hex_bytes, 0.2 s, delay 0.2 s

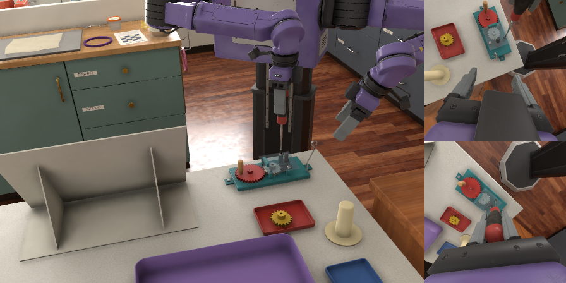R 156 534 1030, -1 100 1, 42 0 91, 30. L 297 563 957, -47 87 16, 31 -1 95, 80. Base. Camera 730, -3 52 85, 100 6 0

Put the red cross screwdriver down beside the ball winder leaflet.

8077ED70880A7DC861C9195875480C7608798DF789800800800
